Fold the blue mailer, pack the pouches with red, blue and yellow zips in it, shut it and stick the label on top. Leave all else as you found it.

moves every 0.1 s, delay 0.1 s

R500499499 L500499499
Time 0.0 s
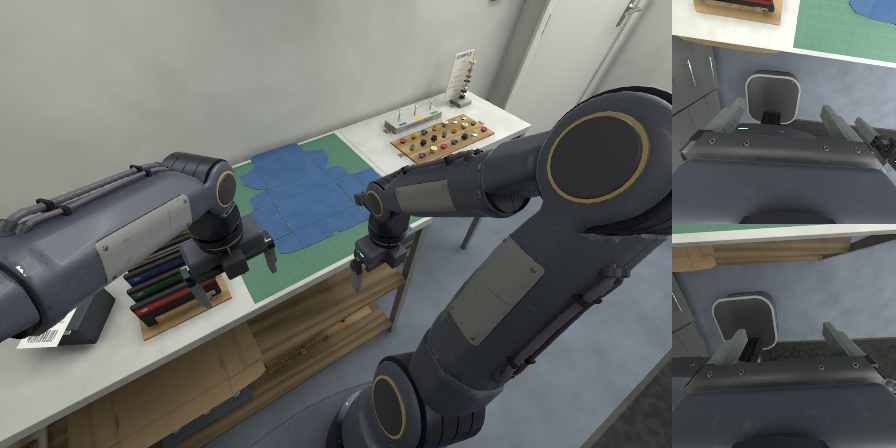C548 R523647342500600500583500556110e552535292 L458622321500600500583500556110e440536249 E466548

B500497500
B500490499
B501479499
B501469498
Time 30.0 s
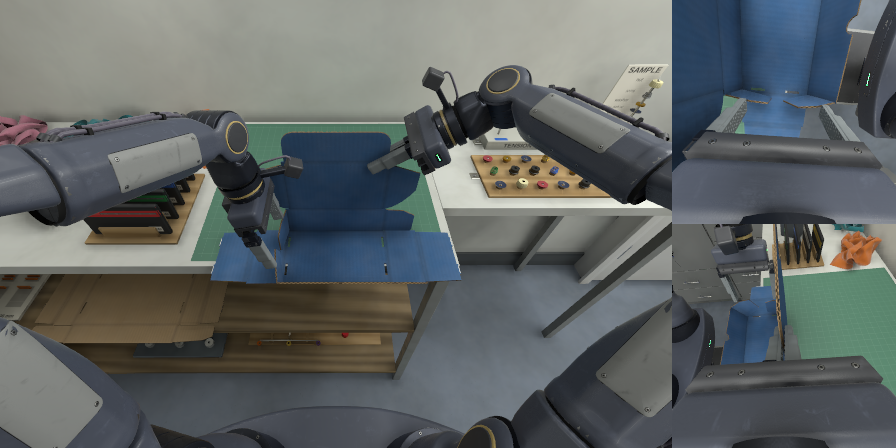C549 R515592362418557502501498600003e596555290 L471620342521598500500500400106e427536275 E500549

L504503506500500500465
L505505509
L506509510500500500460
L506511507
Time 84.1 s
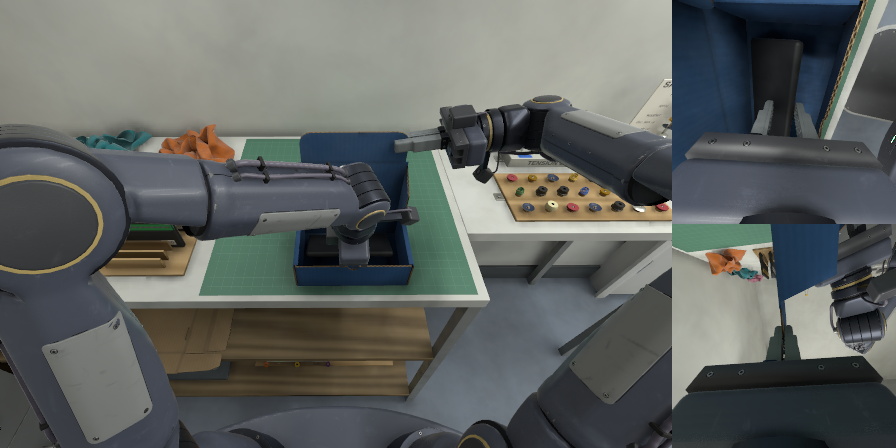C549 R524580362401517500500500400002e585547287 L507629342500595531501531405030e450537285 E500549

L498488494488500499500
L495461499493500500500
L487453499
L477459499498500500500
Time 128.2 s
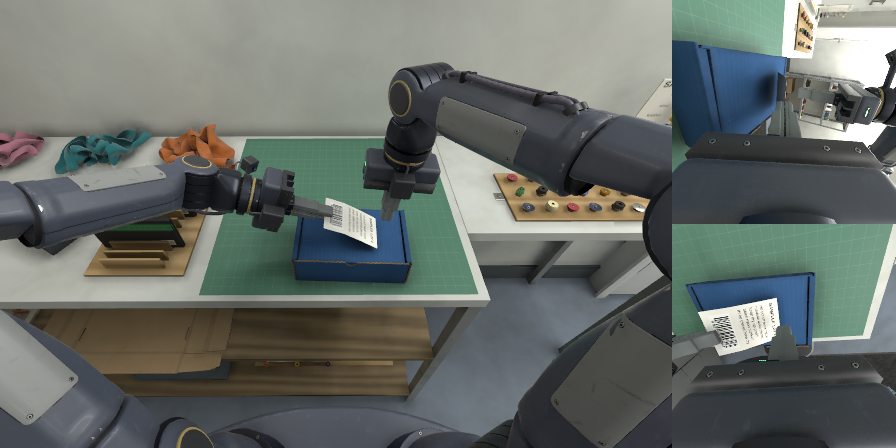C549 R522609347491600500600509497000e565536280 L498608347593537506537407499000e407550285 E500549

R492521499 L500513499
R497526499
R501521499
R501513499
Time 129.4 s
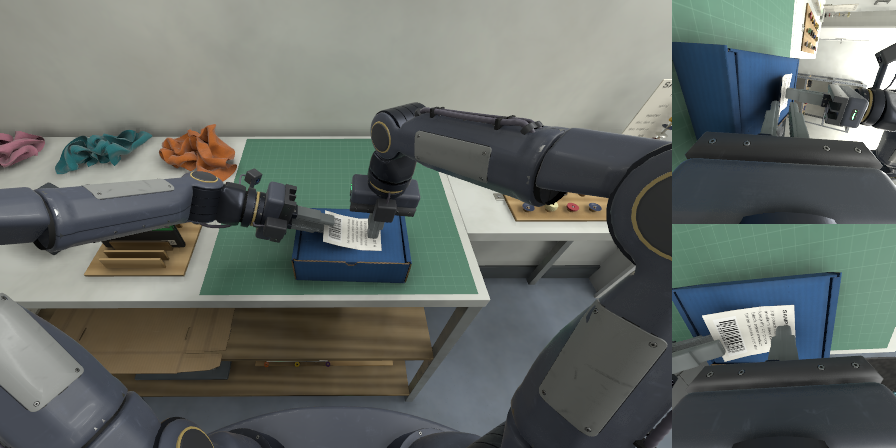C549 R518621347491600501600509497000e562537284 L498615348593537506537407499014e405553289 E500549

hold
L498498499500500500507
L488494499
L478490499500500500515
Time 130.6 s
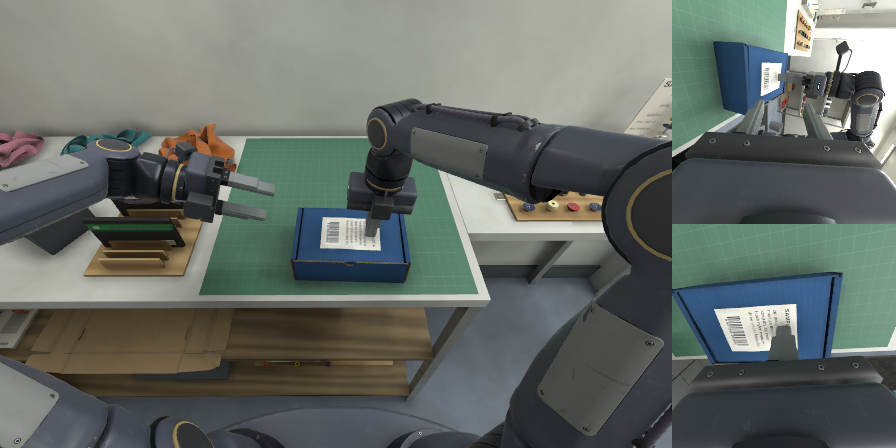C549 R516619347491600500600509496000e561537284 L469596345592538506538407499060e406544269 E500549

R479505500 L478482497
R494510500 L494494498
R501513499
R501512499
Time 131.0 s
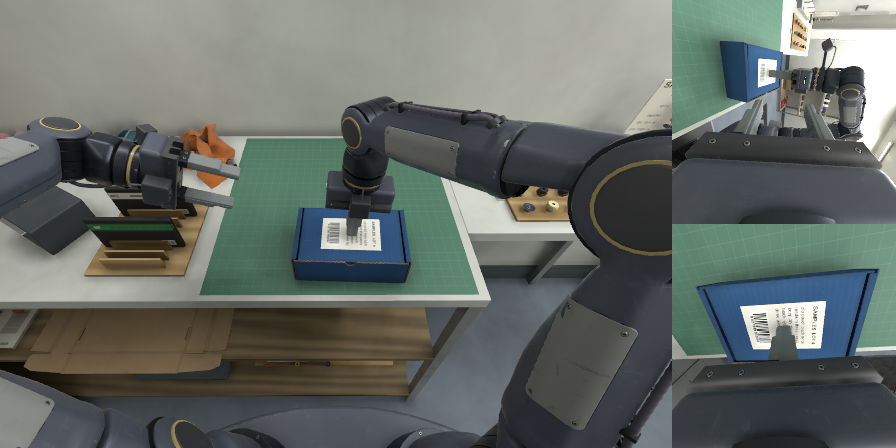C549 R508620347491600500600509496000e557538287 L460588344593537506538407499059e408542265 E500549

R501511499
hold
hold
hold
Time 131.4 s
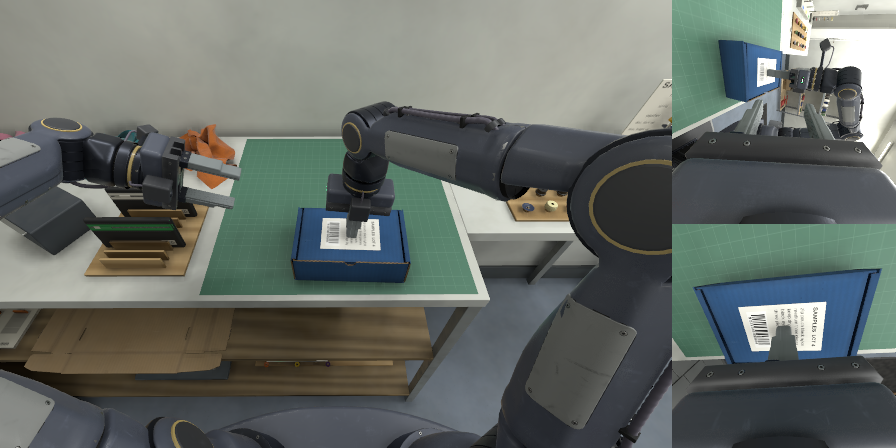C549 R507621348491600501600509497000e557538288 L460588344593537506537407499059e407542266 E500549

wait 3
R500509499
R497499499
R491489499
R479488500
R473495499
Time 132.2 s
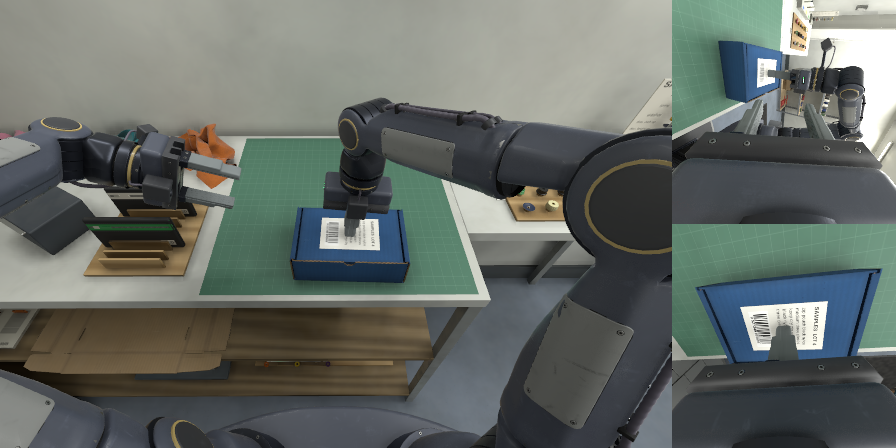C549 R506619347491600500600509496000e556538287 L460588344593537506537407499059e407542266 E500549

R482505499
R493510499
R501512499
R502512499
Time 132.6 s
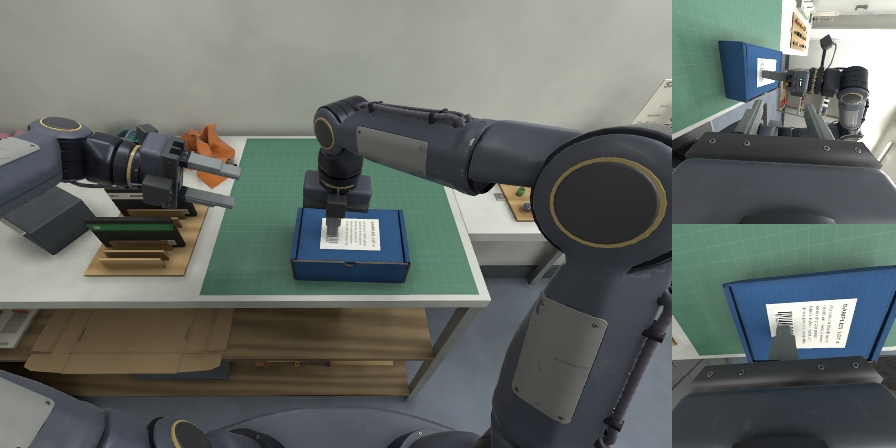C549 R498620347491600500600509496000e552539290 L460588344593537506537407499059e408542265 E500549

hold
R502511499
hold
hold
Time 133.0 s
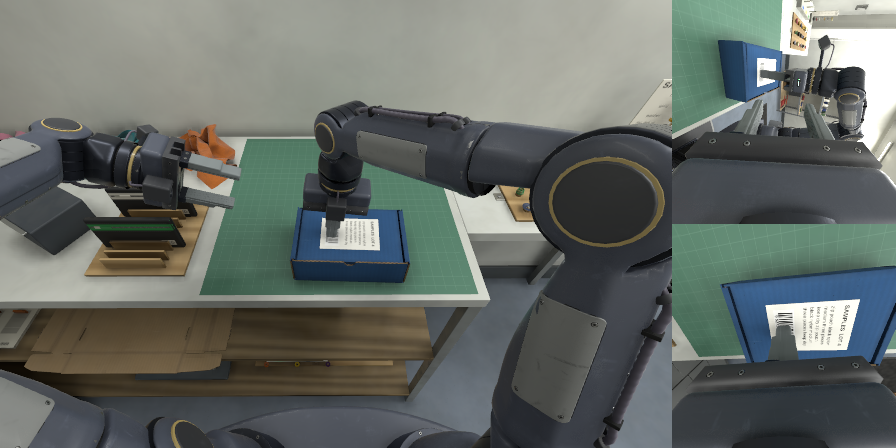C549 R498621348491600501599509497000e552539291 L460588344593537506537407499059e407542266 E500549

hold
hold
L501499500
L502499500
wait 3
R508491497499500501510
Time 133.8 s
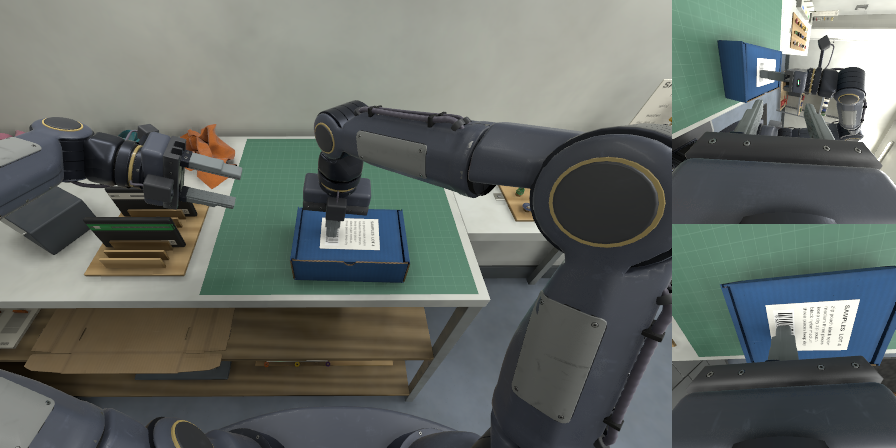C549 R498621348491600502600509497000e552539290 L460588344593537506537407499059e407542266 E500549

R516473494500500502520
R524462492502500503500
R531463489502500503527
R539470488501500502500
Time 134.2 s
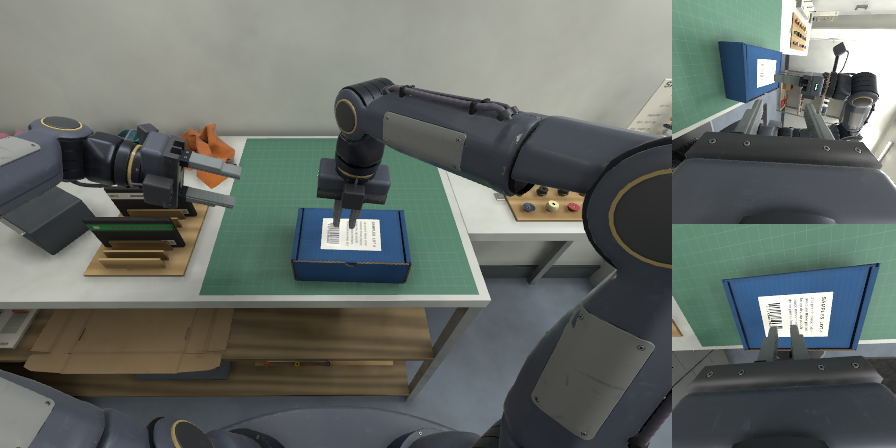C549 R505610345488599503599512497025e558537284 L460588344593537506537407499059e408542266 E500549

R545476487501500502510
R548478486501500503500
R547479486502500503510
R549478486502500502500
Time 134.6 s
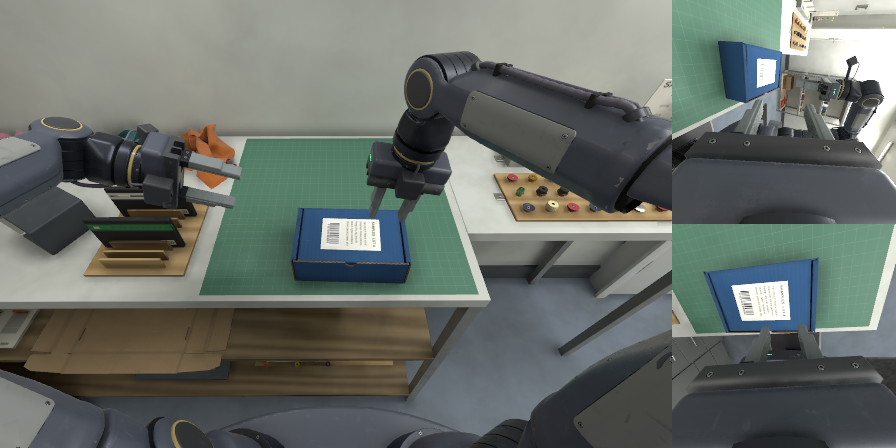C549 R524599340484599505599517497047e569534270 L460588344593537506537407499059e407542266 E500549

R548478487501501502510
R548479487501501502500
R544481488501500502500
R528487491
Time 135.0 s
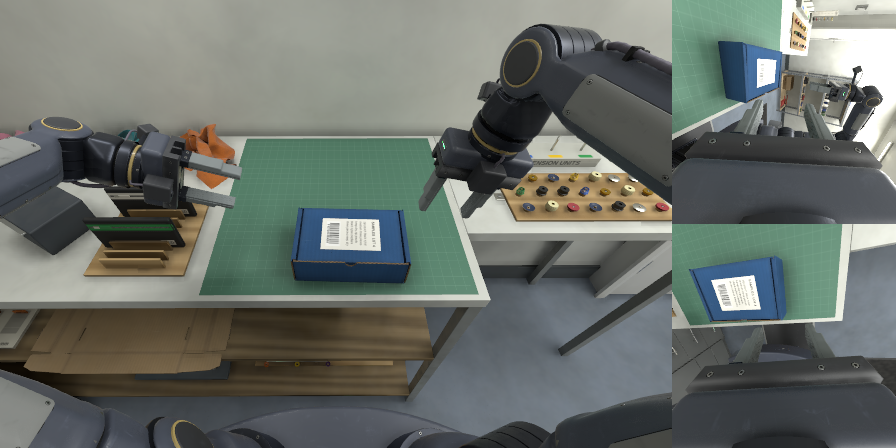C549 R542591335481598507598520496060e577534256 L460588344593537506537407499059e407542266 E500549

R509496496500500500500
hold
hold
hold
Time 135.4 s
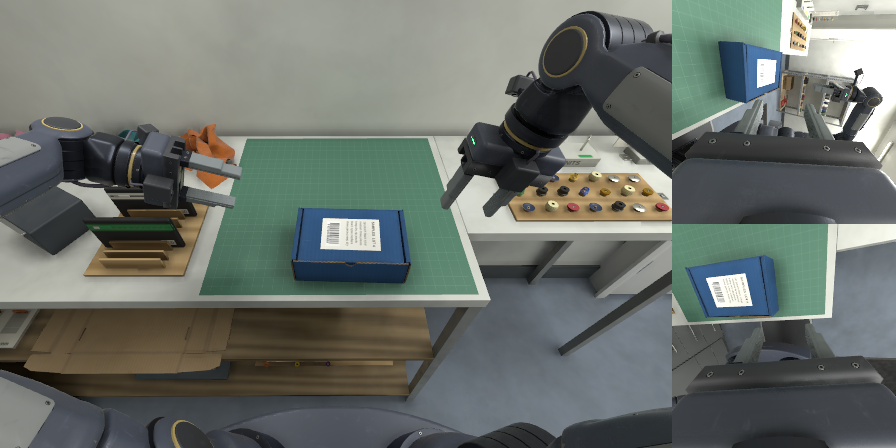C549 R549588333479598507598521497060e579534252 L460588344593537506537407499059e407542266 E500549

hold
hold
hold
hold
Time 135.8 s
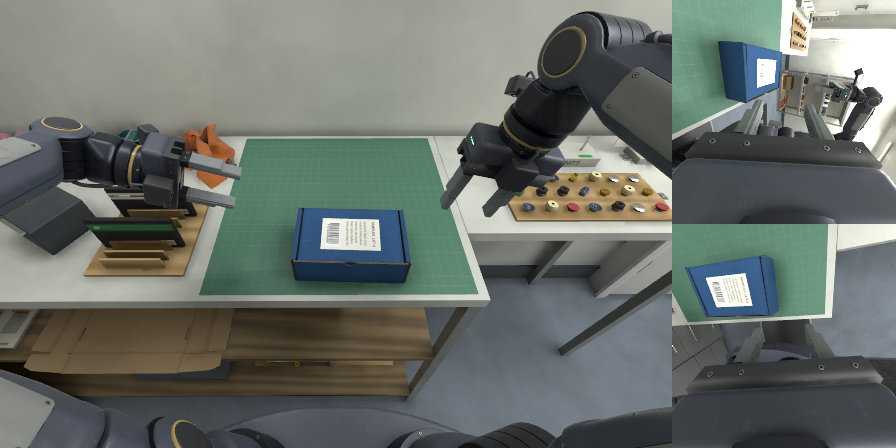C549 R549588333480598507598521497060e579534252 L460588344593537506537407499059e407542266 E500549

hold
hold
hold
hold
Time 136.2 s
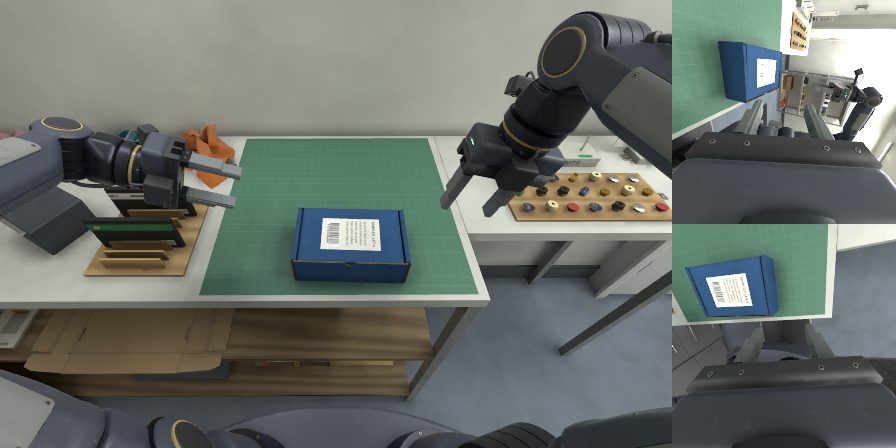C549 R549588333480598507598521497060e579534252 L460588344593537506537407499059e407542266 E500549

done
